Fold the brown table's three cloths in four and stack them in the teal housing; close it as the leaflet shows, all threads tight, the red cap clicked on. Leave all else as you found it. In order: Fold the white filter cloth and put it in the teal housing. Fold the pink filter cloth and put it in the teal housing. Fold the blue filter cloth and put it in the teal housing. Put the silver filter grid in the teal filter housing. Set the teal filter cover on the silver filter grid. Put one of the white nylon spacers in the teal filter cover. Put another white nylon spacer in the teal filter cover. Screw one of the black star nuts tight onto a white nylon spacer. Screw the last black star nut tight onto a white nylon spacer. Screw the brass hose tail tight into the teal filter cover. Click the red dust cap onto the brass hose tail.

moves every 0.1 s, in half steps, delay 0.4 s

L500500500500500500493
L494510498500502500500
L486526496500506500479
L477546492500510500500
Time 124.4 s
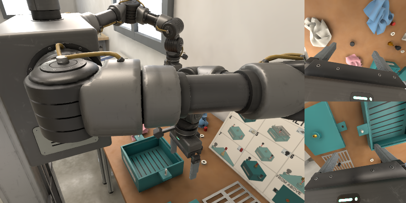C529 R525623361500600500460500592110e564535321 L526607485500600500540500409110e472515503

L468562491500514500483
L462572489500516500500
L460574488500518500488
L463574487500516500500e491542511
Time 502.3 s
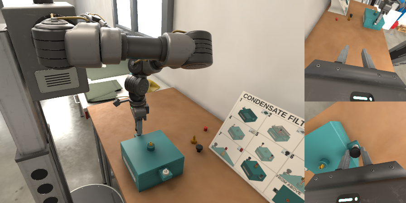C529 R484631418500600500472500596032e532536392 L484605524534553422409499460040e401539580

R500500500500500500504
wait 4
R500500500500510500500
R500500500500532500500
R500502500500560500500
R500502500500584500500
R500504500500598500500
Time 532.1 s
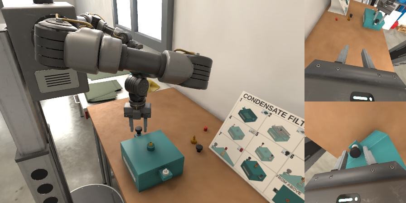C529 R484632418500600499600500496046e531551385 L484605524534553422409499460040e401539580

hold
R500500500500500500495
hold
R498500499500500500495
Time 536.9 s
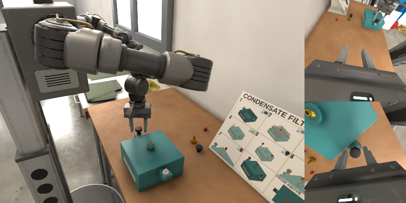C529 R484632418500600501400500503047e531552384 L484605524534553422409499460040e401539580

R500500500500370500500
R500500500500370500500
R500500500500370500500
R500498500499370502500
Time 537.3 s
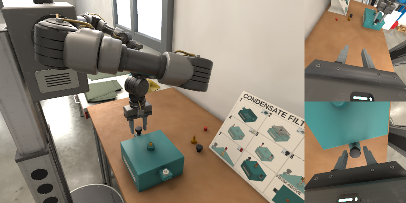C529 R484632418500600501416500446047e531552383 L484605524534553422409499460040e401539580

R501498498499370502500
R501500498502370501500
R500500500502370501500
R498500499500370500500
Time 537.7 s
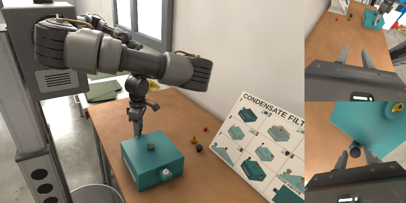C529 R484632418499600500489500401047e531552383 L484605524534553422409499460040e401539580

R500500500500372500500
R500500500500388500500
R501500498500434500500
hold
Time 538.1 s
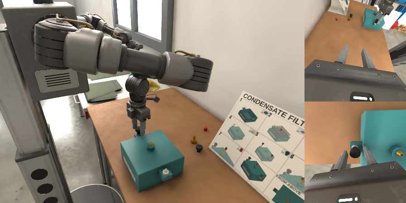C529 R484632418499600499571500430047e531552383 L484605524534553422409499460040e401539580

hold
R500500500500500500500
hold
hold
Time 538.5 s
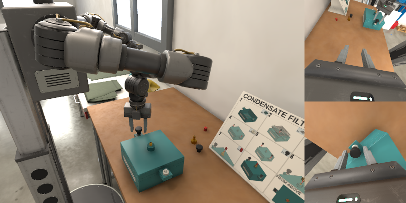C529 R484632418500600499600500495047e531551385 L484605524534553422409499460040e401539580

hold
R498500499500500500495
hold
hold
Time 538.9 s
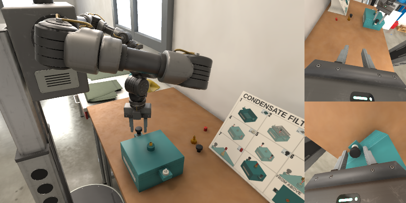C529 R484632418500600499600500496047e531551385 L484605524534553422409499460040e401539580

R500500500500500500495
hold
R500500500500500500495
hold
R500500500500500500495
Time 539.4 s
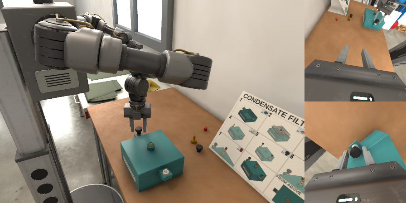C529 R484632418500600499600500496037e531551385 L484605524534553422409499460040e401539580

hold
R500500500502500501495
hold
R500500500500500500495
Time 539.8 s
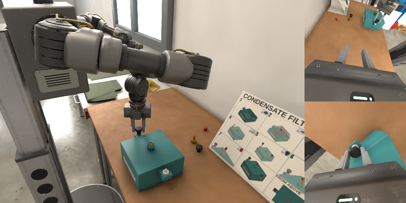C529 R484632418500600498600500496031e531551385 L484605524534553422409499460040e401539580

hold
hold
hold
R500500500500514500500
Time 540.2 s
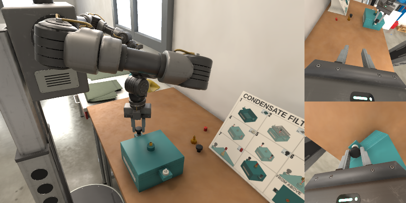C529 R484632418500600499600500496030e531551384 L484605524534553422409499460040e401539580

R500500500500544500500
R500500500500570500500
R500500500500584500500
R500500500500586500500
R500500500500586500500
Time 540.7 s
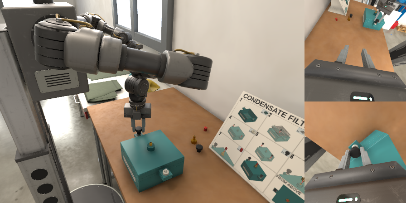C529 R484632418500600499600500493030e531551385 L484605524534553422409499460040e401539580

R500500500500586500500
R500500500500588500500
R500500500500588500500
R500500500500586500500
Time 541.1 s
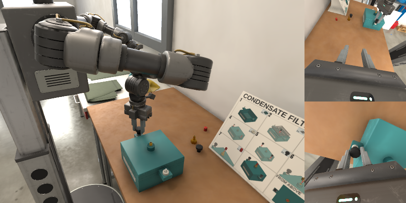C529 R484632418499600499583500444030e531551384 L484605524534553422409499460040e401539580

R500500500500586500500
R500500500498586499500
R500500500498586499500
R500500500498586499500
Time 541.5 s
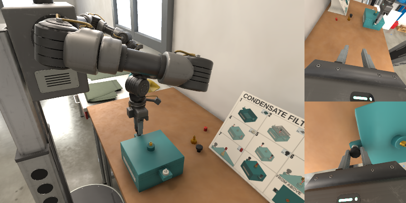C529 R484632418499600500536500407030e531552383 L484605524534553422409499460040e401539580

R500500500500586500500
R500500500500586500500
R500500500500586500500
R500500500500586500500
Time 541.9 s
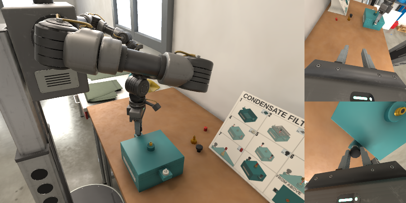C529 R484632418499600500478500403030e531552383 L484605524534553422409499460040e401539580

R500500500500586500500
R500500500500586500500
R500500500500586500500
R500500500500574500500
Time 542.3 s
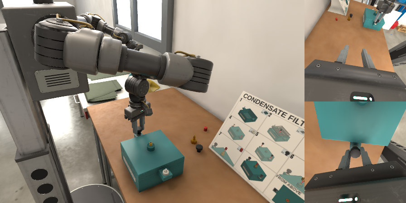C529 R484632418499600501427500432030e531552383 L484605524534553422409499460040e401539580

R500500500500544500500
hold
hold
hold
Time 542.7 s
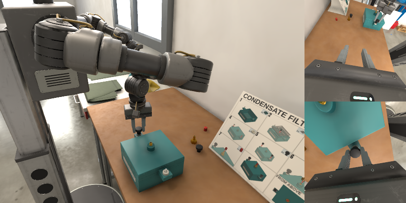C529 R484632418500600501401500485030e531552383 L484605524534553422409499460040e401539580

R500500500500500500517
hold
hold
hold
hold
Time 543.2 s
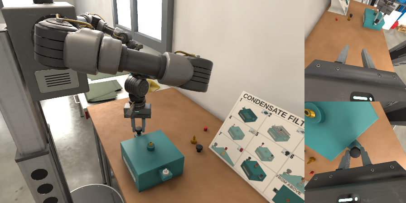C529 R484632418500600501400500504030e531552383 L484605524534553422409499460040e401539580

hold
R500500500500482500500
R498500499500436500500
R498500499500394500500
R501500498500372500500
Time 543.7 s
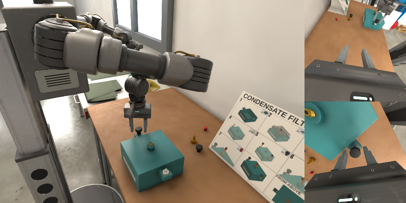C529 R484632418500600501400500504047e531552383 L484605524534553422409499460040e401539580

R501500498500370500500
R500500500500370500500
R500500500500370500500
R500498500500368500500
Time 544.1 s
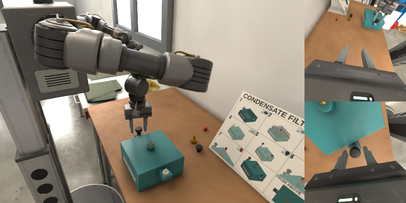C529 R484632418500600501406500467047e531552383 L484605524534553422409499460040e401539580

R498498499499370502500
R498500499499372502500
R500500500502372501500
R501500498502370501500
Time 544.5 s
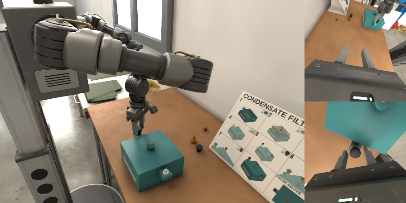C529 R484632418499600500468500405047e531552383 L484605524534553422409499460040e401539580

R501500498500370500500
R500500500500370500500
R500500500500390500500
R500500500500434500500
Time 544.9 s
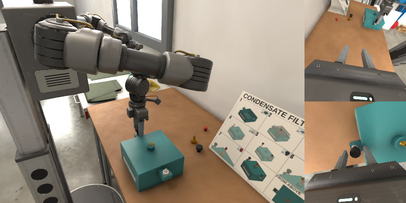C529 R484632418499600499553500415047e531552384 L484605524534553422409499460040e401539580

R500500500500476500500
hold
R499500497
hold
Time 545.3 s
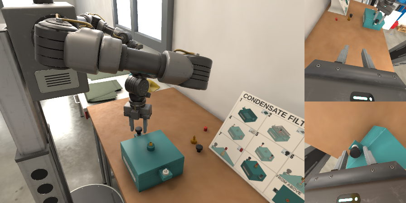C529 R484632418500600498599500485047e531551385 L484605524534553422409499460040e401539580

hold
R500500500
hold
R500500500500500500495
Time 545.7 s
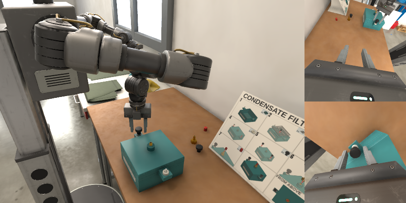C529 R484632418500600498600500496047e531551385 L484605524534553422409499460040e401539580

hold
R500500500500500500495
hold
R500500500500500500495
hold
R500500500500500500495
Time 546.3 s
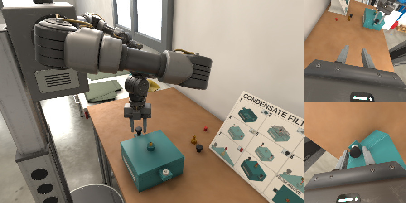C529 R484632418500600498600500496042e531551385 L484605524534553422409499460040e401539580

hold
R500500500500500500495
hold
R500500500500500500495
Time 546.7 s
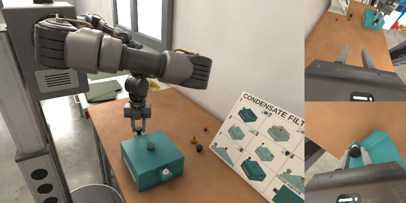C529 R484632418500600498600500496033e531551385 L484605524534553422409499460040e401539580

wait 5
R500500500500512500500
R500500500500542500500
R500500500500570500500
R500500500500584500500
R500500500500588500500
R500500500500588500500
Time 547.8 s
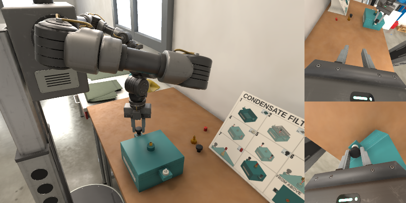C529 R484632418500600498600500493030e531551385 L484605524534553422409499460040e401539580

R500500500501586498500
R500500500501586498500
R500500500500586500500
R500500500500586500500
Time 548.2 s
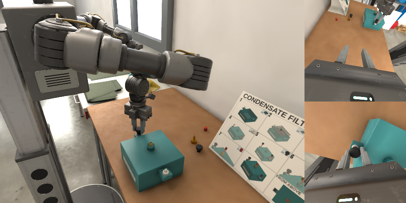C529 R484632418499600498583500444030e531551384 L484605524534553422409499460040e401539580

R500500500500586500500
R500500500500572500500
R500500500500550500500
R500500500500498500500
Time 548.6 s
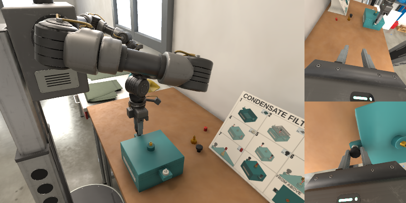C529 R484632418499600500537500407030e531552383 L484605524534553422409499460040e401539580

hold
hold
hold
hold
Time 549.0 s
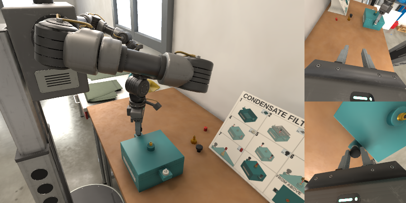C529 R484632418499600500491500400031e531552383 L484605524534553422409499460040e401539580

R500500500500500500517
hold
hold
hold
hold
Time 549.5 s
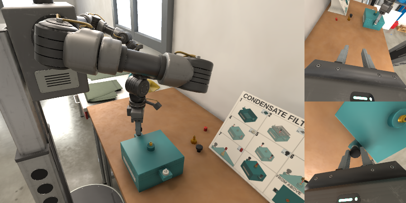C529 R484632418499600500498500400030e531552382 L484605524534553422408499460040e401539580

hold
R500500500500486500500
R500500500500444500500
R498500499500404500500
R499500497500384500500
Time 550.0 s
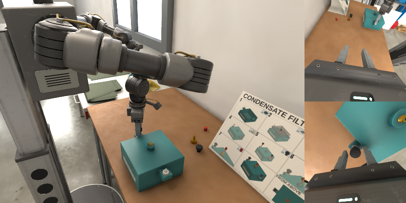C529 R484632418499600500497500400047e531552383 L484605524534553422409499460040e401539580

R501500498500380500500
R500500500500394500500
R500500500500434500500
hold
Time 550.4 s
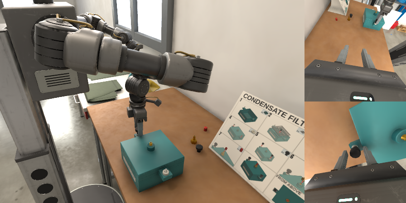C529 R484632418499600499541500409047e531552383 L484605524534553422409499460040e401539580

hold
hold
hold
R500498500500500500495
